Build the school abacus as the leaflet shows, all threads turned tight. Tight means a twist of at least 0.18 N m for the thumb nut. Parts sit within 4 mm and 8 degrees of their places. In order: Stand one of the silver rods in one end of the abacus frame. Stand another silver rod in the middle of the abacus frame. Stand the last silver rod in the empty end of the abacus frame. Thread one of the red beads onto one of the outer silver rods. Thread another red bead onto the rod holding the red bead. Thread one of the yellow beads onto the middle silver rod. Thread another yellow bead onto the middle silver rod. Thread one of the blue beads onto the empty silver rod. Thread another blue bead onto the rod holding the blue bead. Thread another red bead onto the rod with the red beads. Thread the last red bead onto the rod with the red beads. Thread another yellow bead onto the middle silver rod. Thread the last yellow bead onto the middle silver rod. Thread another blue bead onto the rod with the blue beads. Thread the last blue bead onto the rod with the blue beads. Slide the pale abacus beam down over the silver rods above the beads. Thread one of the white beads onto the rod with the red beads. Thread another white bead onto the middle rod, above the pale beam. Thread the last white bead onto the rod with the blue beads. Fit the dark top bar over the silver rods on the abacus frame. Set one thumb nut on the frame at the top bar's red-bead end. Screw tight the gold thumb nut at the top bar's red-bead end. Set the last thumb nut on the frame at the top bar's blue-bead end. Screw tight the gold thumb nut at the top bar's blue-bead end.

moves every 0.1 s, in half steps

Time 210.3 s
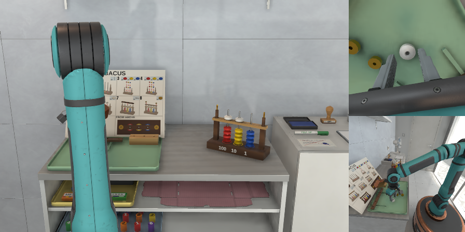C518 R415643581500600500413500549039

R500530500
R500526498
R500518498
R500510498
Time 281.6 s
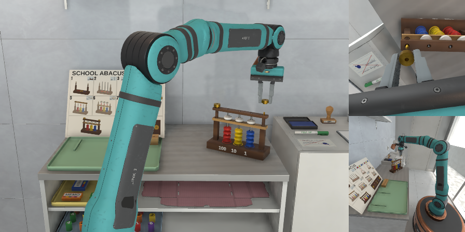C518 R580598585500600500404500527024

R496534499
R496532499
R496524499
R498516500500504500500
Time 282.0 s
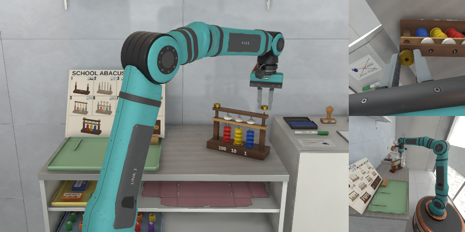C518 R580604585500600500404500527024

R498510500500518500500
R499508498500534500500
R499506498500552500500
R499506498500568500500
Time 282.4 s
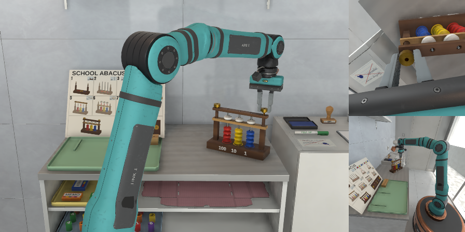C518 R580606585500600500410500543024

R498506500500592500500
R498506500500612498500
R499502498500626498500
R499500498500632498500
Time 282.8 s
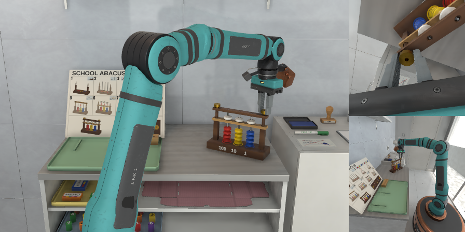C518 R580608585500600500451500587024

R497498497500634500500
R497498497500634500500
R497498497500634500500
R497498497500634500500
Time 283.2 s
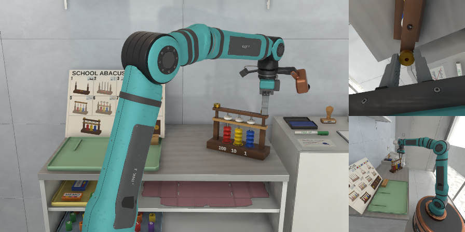C518 R580608585500600500528500596024

R499498498500634500500
R498498500500634500500
R498498500500634500500
R496498499500636500500
